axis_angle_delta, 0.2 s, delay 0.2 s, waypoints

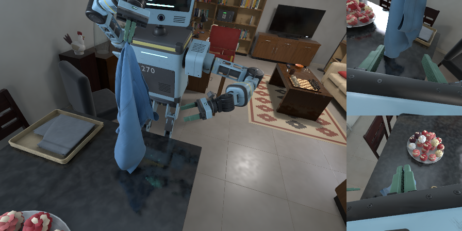R 530 70 1433, 76 19 -62, 42 -87 25, 3. L 422 294 1101, 42 -86 -31, -90 -44 -1, 80. Base. Camera 1115 421 1610, -77 -20 -60, -32 94 10

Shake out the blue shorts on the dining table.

right position: -0.1 0.0 0.0; rotation: 0.17 -0.80 -0.58 0.3; gripper: 0.0
left position: 0.0 0.0 0.0
base: 0.0 0.0 0.0
